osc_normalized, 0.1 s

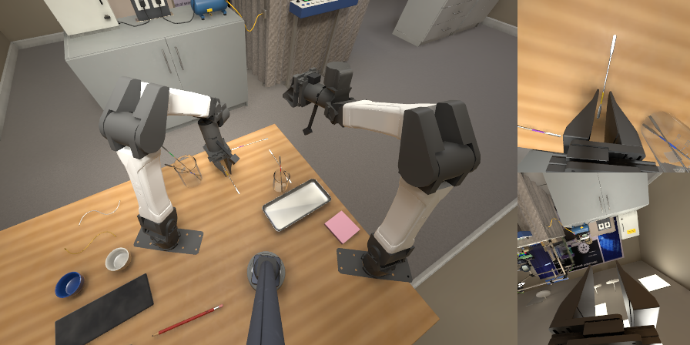R 548 -23 1006, 71 69 -17, -69 72 4, 40. L 308 170 837, -18 -16 -97, -60 80 -2, 17. Camera -89 9 1453, 55 7 -83, 12 -99 0

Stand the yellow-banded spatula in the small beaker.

[0.000, 0.000, 0.000, 0.000, 0.000, 0.000, -0.07, -0.001, 0.000, -0.008, 0.000, 0.000, 0.000, 0.55]
